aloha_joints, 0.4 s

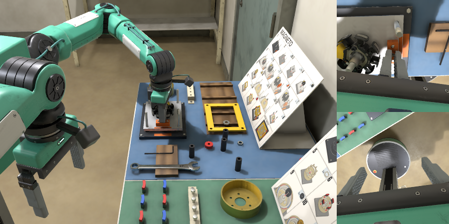R joints 109 40 -81 125 -66 99 -92, 403 -130 284, 0 0 -100, 0 -100 0, 110. L joints 26 87 -36 128 82 -83 47, 395 426 51, 0 -1 -100, 12 -99 1, 6. Torso joints 579. Base. Camera 730 -471 731, -27 78 -57, 95 31 -2
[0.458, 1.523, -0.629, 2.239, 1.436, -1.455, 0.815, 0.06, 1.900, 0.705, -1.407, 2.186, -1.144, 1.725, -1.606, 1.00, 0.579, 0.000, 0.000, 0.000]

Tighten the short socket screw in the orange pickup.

[0.452, 1.525, -0.624, 2.240, 1.437, -1.452, 1.080, 0.00, 1.900, 0.705, -1.407, 2.186, -1.144, 1.725, -1.606, 1.00, 0.579, 0.000, 0.000, 0.000]
